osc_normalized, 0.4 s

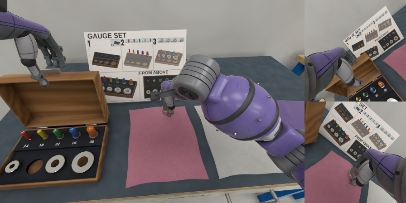R 495 -52 932, 0 0 -100, 98 18 0, 36, tips 15 19 124, 21 69 125, 4 70 126, -12 63 122. L 458 239 1103, 0 1 -100, -100 0 0, 61, tips 15 -9 125, 21 -84 125, 4 -85 125, -12 -85 122. Base. Head 0 46. Camera 176 0 1288, 70 0 -72, 0 -100 0

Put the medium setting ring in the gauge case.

[0.000, 0.000, 0.000, 0.000, 0.000, 0.000, 0.56, 0.000, 0.000, 0.000, 0.000, 0.000, 0.000, 0.000, 0.000, 0.000, 0.000, 0.000, 0.000, 0.000, 0.000, 0.000, 0.000, 0.000, 0.000, -0.27, 0.000, 0.000, 0.000, 0.000, 0.000, 0.000, 0.000, 0.000, 0.000, 0.000, 0.000, 0.000, -0.155, 0.303, 0.012, 0.000, 0.000]
